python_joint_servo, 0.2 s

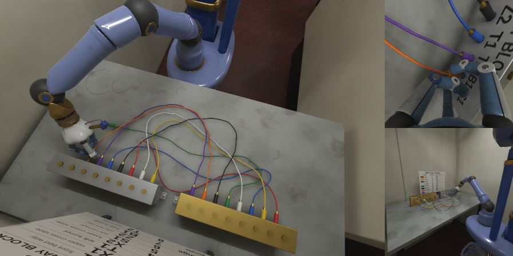R joints 13 42 -21 68 46 64 -42, 674 -169 45, 41 28 -87, 91 -12 39, 20, tips 0 28 101, 12 3 130, -13 3 130. Torso joints 397. Base. Camera 701 199 676, -34 -9 -94, -30 96 2
arm.servo_j([0.232, 0.729, -0.367, 1.189, 0.796, 1.120, -0.737])
arm.gripper.move(0.020)
arm.move_thumb(0.000, 0.028, 0.101)
arm.move_index(0.012, 0.003, 0.130)
arm.move_middle(-0.013, 0.003, 0.130)
torso.move(0.397)
base.move(0.000, 0.000, 0.000)

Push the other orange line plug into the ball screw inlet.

arm.servo_j([0.230, 0.737, -0.367, 1.170, 0.795, 1.126, -0.724])
arm.gripper.move(0.005)
arm.move_index(0.002, 0.002, 0.123)
arm.move_middle(-0.002, 0.002, 0.123)
